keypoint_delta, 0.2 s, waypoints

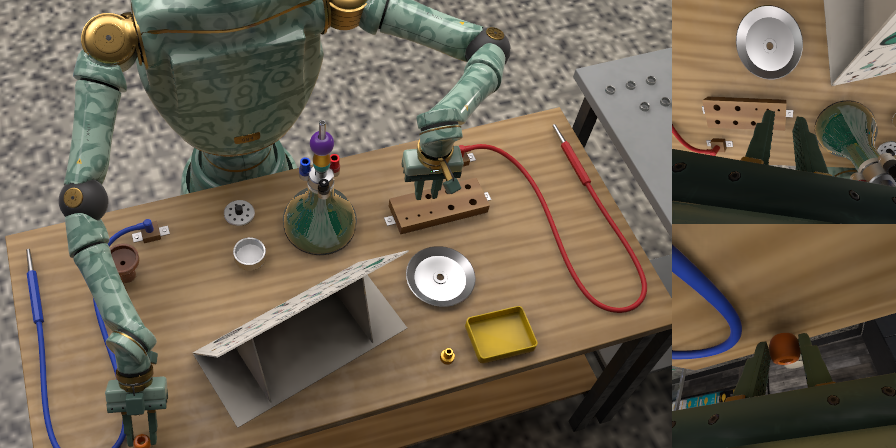R -328 1683 592, 5 79 -61, 100 1 9, 33. L 230 1467 1039, 0 100 0, -99 0 -12, 22. Base. Camera 1719, 3 84 55, 100 -3 0

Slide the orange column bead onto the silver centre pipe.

R493461521505499499496499499 L500500500 B500500500
